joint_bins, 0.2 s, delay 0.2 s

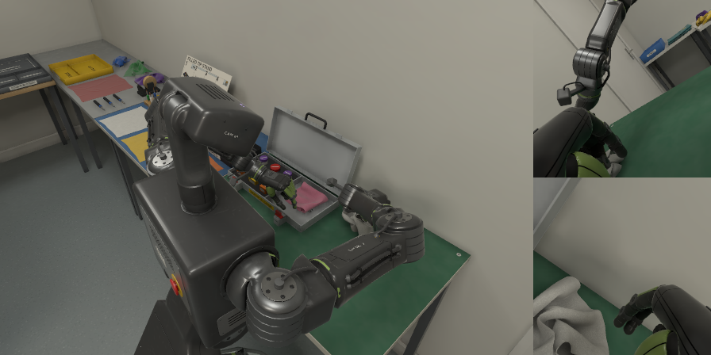R joints 85 3 -114 70 -145 55 -86, 626 45 93, 24 1 -97, 97 6 24, 44, tips 15 17 125, 23 77 126, 7 77 125, -10 40 66, -21 39 59. L joints 101 75 -139 112 13 25 51, 396 210 126, 22 -45 -86, -36 78 -50, 19, tips 15 -23 124, 15 -70 126, 7 -44 74, -10 -40 66, -21 -39 60. Torso joints 459. Base. Camera -142 -480 937, 43 66 -62, 83 -56 -2

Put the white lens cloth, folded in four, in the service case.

127 127 128 120 138 118 114 118 128 128 128 128 128 128 128 128 128 128 128 128 128 128 128 128 128 128 128 128 128 128 48 128 128 128 128 128 128 128 128 128 128 128 128 128 128 128 128 128 128 128
